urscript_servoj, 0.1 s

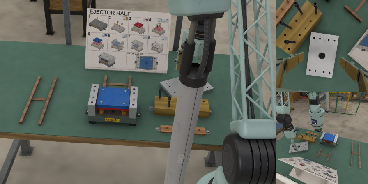R joints -5 42 110 5 27 -120, 765 80 63, 2 4 -100, 86 51 4, 156. Torso joints 163. Base. Camera -619 326 1069, 78 -1 -63, 3 -100 5
servoj([-0.0902, 0.7339, 1.9136, 0.0863, 0.4710, -2.0891])
rq_move(29)
set_torso([0.163])
set_base([0.000, 0.000, 0.0000])

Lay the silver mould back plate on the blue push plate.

servoj([-0.0912, 0.7385, 1.9162, 0.0859, 0.4639, -2.0876])
set_base([0.000, 0.000, 0.0001])
